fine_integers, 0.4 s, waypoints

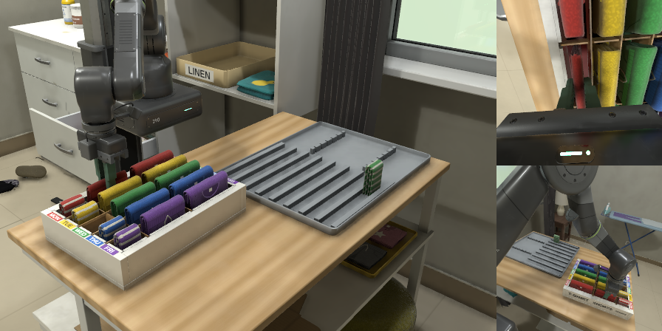R 440 -420 92, 0 0 -100, 100 6 0, 15. Base. Camera 1324 -944 638, -59 66 -45, 74 67 1
43979,-42005,9180,21492,22863,3,1536,0,0,0

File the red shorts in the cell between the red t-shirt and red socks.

44028,-41972,9168,21486,22860,2,3430,2,-13,0
